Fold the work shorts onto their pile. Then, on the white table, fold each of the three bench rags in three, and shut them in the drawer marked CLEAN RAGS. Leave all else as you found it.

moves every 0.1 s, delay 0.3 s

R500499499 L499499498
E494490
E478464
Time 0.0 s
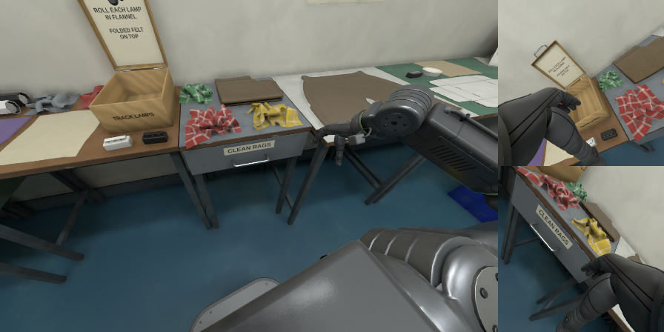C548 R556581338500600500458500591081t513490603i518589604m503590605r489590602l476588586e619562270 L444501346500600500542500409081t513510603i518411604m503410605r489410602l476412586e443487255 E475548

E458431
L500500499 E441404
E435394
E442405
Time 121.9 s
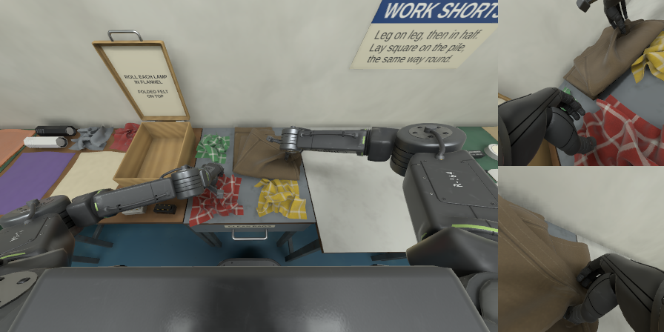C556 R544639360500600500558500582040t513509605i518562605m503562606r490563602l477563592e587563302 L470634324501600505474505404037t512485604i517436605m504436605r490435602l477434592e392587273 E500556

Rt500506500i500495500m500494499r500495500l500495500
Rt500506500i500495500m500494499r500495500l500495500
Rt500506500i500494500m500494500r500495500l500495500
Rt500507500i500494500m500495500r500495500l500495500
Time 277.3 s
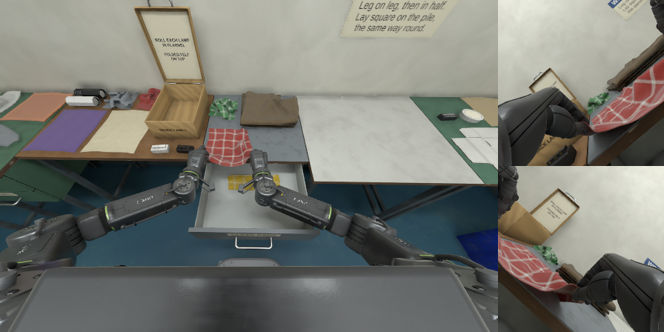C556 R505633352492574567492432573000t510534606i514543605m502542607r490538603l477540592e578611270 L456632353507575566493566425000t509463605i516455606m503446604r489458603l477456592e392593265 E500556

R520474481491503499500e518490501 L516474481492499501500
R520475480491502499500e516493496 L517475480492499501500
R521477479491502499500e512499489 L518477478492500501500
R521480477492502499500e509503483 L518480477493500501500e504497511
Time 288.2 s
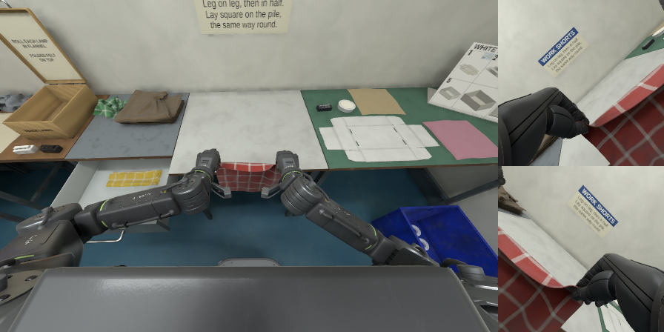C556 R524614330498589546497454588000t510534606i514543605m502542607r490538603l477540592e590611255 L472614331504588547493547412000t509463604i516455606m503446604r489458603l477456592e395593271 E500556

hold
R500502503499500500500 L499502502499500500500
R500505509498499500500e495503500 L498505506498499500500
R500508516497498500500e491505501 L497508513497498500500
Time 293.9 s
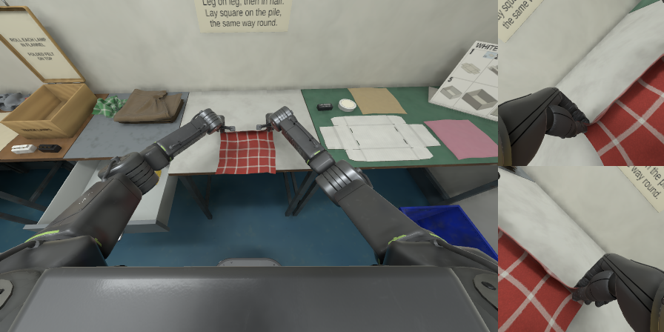C556 R522637395499599515492485598000t510534606i514543606m502542607r490538603l477540592e559593297 L468637392500599515498515401000t508461604i516456606m503446604r489458603l477456592e426585299 E500556

R502496469516500501500 L500496471517500500500e475516477
R502498469517500502500 L500498470518500500500e478518475
R502500469518500502500 L501500470518500500500
R502503469519500502500 L501503470518500500500
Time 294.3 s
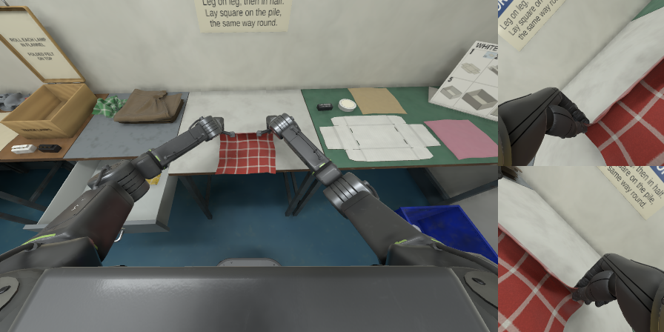C556 R522635388498596527492473596000t510534606i514543606m502542607r490538603l477540592e566601288 L468635386500596527498527404000t508461604i516456606m503446604r489458603l477456592e418590293 E500556

R502506470519500502500 L501506470518500500500
R502510470519500502500e503524458 L500510471519500500500
R501514470519500501500e498524456 L501514472519501499500
R502517471518500501500 L500517473518501499500
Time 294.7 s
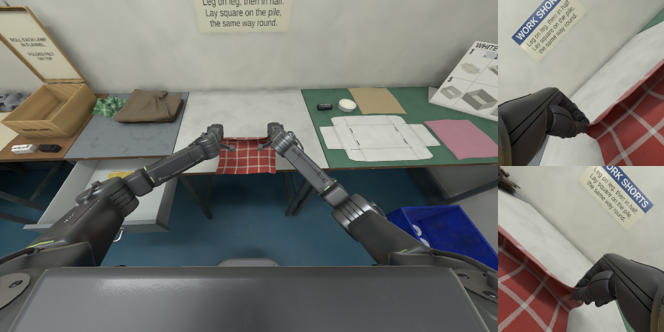C556 R523635379496589545492455589000t510534606i514543606m502542607r490538603l477540592e571610276 L468635378500589545498545411000t508461604i516456606m503446604r489458603l477456592e413597284 E500556

R501519473516500501500 L500519474517501500500
R501517477513500501500 L500517479514500500500
R501515482510500501500 L501515483510500500500
R501510489 L501509489506500500500
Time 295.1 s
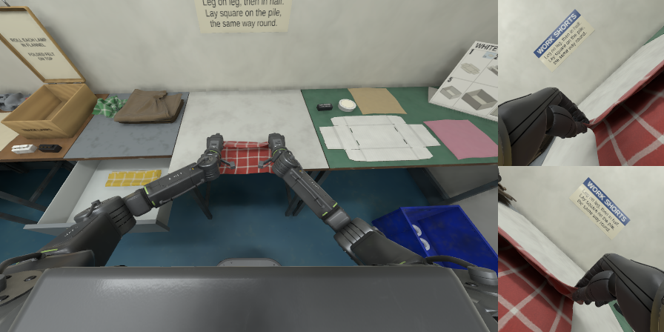C556 R523639371495578562493438578000t510534606i514543605m502542607r490538603l477540592e569617262 L469639370500578562498562422000t508461604i516456606m503446604r489458603l477456592e412604275 E500556

R501506494504500500500
L500501497502500500500
hold
R501499499500500500500 L500500499
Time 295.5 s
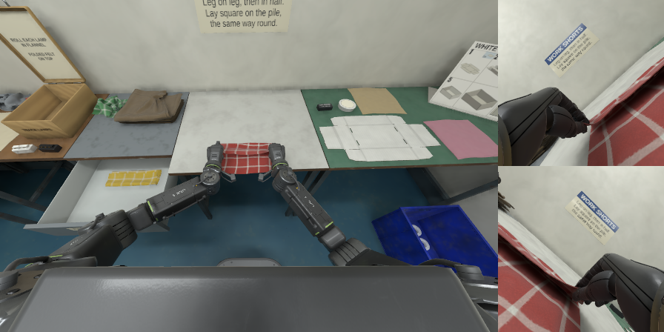C556 R523643367494572569494430571000t510534606i514543605m502542607r490538603l477540592e565621255 L469643366500571570498570429000t508461604i516456606m503446604r489458603l477456592e413607271 E500556

R500499499
hold
hold
L500499498
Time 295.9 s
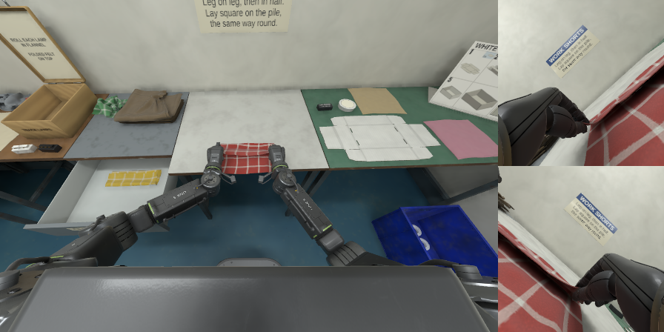C556 R523643367494571570494429571000t510534606i514543605m502542607r490538603l477540592e565621254 L469643366501570571498571430000t508461604i516456606m503446604r489458603l477456592e413607271 E500556

R501498498t504514495i502491496m501497497r500504500l499503500 L500498498t505492497i501508497r500496500l500497500
R501498497t503500498i503502499m501507499r499511500l499509501 L500498497500500499500t505505500i502498499m500499501r500490500l500494500
R501497496501500500500t502491499i502510500m501510498r500513500l499515501 L500497496t504513501i501490500r500491500l500490500
R500497496t502489499i502511500m501512499l500511500 L501497495t504515501i500488500r500490500l500493500
R500497495502500501500t501489499i501510500r501508499l501506499 L501497494501500500500t503513500i500489500m500500501l500493500
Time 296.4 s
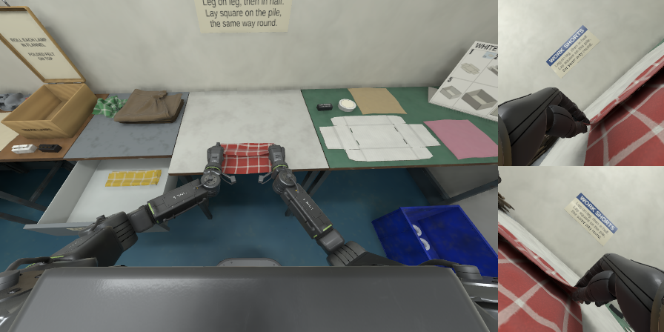C556 R523643366494571570494430571000t511534605i516544606m502544606r489543603l476543592e565621254 L469643365501570571498571430000t508462604i517457605m503446604r489455602l477453592e413607270 E500556

R500497491502500501500t500495500i501504500m500504500l501504499 L501497491502500500500t501505500i500496500
R500497486502500501500t500499500r500503500 L501497486
R501496477503500500500 L501496478502501500500i500501500e491500490
R501497469503500500500 L501497470503501500500t500499500i500501500e488500486
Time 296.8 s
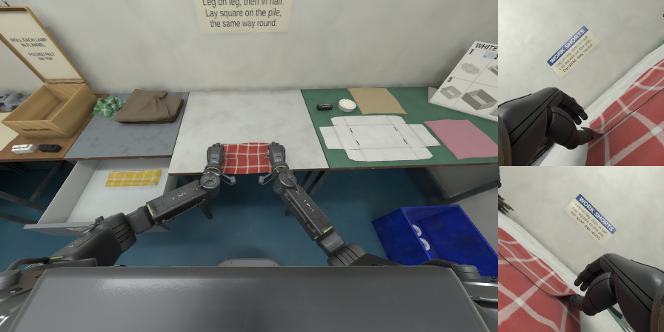C556 R523642365494570571494429570019t513524604i518555605m503555605r490554602l476554592e565621252 L469642364501570571499571430020t513477604i518444605m503445605r489445602l477444592e412608269 E500556

R501497464504499500500 L500497464504501500500
R501498462504499500500 L499498461504501500500
R501499461505499500500e505501464 L498499461505501500500
R501501461505499501500e505499464 L498501461505501500500
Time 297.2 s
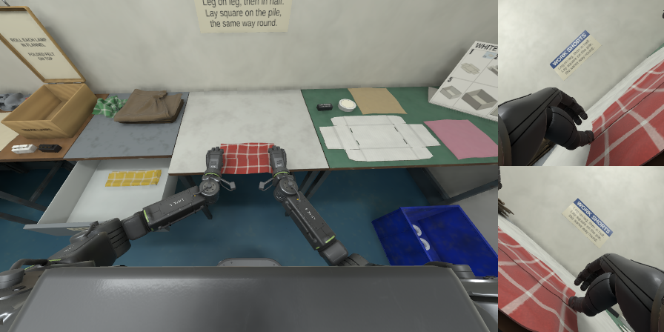C556 R523641357494568573494426568018t513524604i518555605m503555605r490555602l476557592e566622244 L469641356502568573498573432018t513476605i518445605m503445605r489445602l477443592e409608265 E500556

R501504462505499501500e504498465 L499504461505501499500
R501506463505499501500 L499506463505501500500
R501507469504500500500 L500507469505500500500
R501507476504500500500 L500507476504500500500
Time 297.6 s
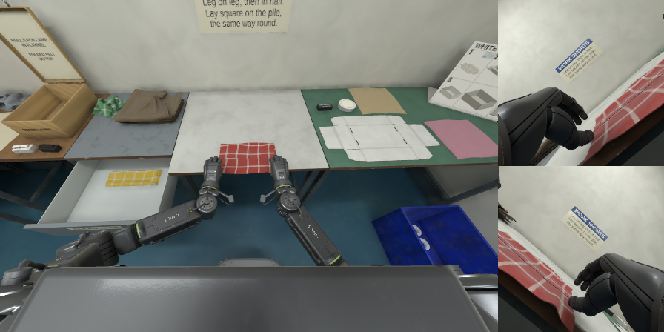C556 R524642345492564577494423564018t513524604i518555605m503555605r490555602l476557592e567623233 L468642344503564577498577436018t513476605i518445605m503445605r489445602l477443592e405608258 E500556

R500505485 L501505485
hold
hold
R500500498 L500500498
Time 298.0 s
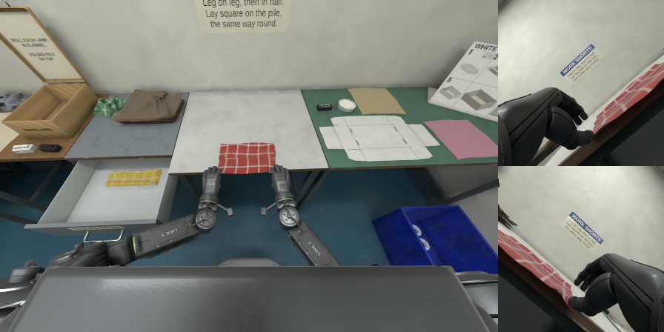C556 R524644337492560579494420560018t513524604i518555605m503555605r490555602l476557592e569622226 L468644336503561579498580439018t513476605i518445605m503445605r489445602l477443592e404609254 E500556

hold
hold
R501504501t500497500i500503500m500503500r500503500l500503500 L500504501t500502500i500497500m500498500r500498500l500497500
R501508503t500491500i500508500m500508500r500508500l500509500 L499508503t500508500i500492500m500492500r500492500l500492500
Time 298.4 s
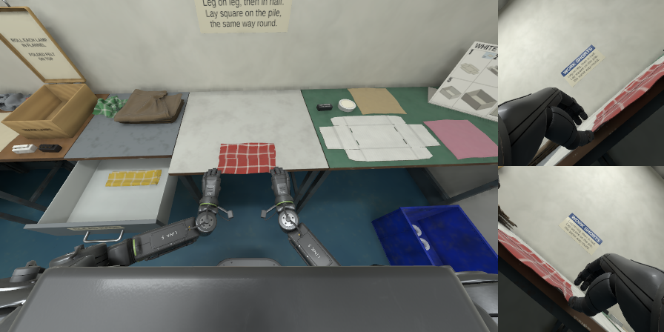C556 R524644336492560580494420560018t513524604i518555605m503555605r490555602l476557592e570621226 L468644335503560580498580440018t513476605i518445605m503445605r489445602l477443592e404609253 E500556

R501511506 L499511505i500492500m500492500l500492500
R501511507 L499511505t500506500
R501510507 L499510506
R501508507 L499509507
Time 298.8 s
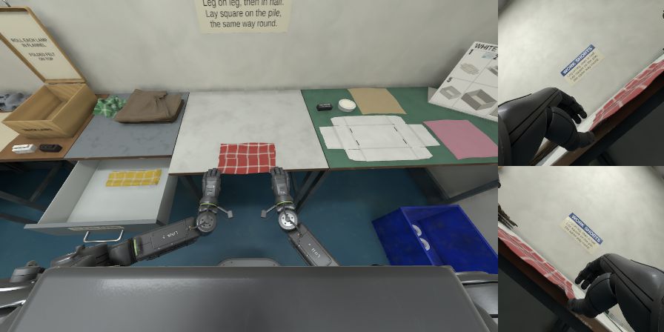C556 R524646337492560580494420560031t513518604i518561605m503561605r490562602l476564592e570622228 L468646336503560580498580440030t513482605i518439605m503439606r489439603l477437592e404610253 E500556

R501507509500499501500 L499507510
R500506510 L499505512
R500505510 L500504513
R500504509500500500500 L500504512
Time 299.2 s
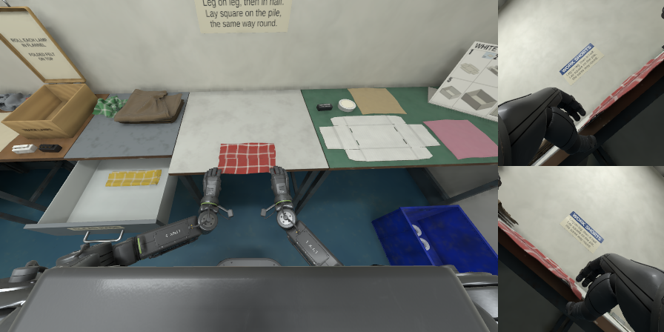C556 R524649340492560580494420560035t513515604i518563605m503563605r490563602l476566592e570622231 L468649338503560580498580440035t513484605i518437605m503437606r489437603l477435592e406611254 E500556

R500505506 L500505508
R500506504 L500506504
L500505501
L500503499
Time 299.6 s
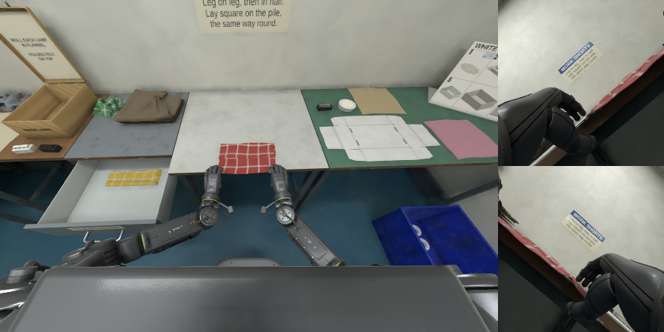C556 R524651343491560579494420560035t513515604i518563605m503563605r490563602l476566592e570622234 L468651342503560580498580440035t513484605i518437605m503437606r489437603l477435592e408611256 E500556

R500501498 L500501497
R500501498 L500501496
R500501497i499500500 L501501494
R500500496 L501500492e498499500
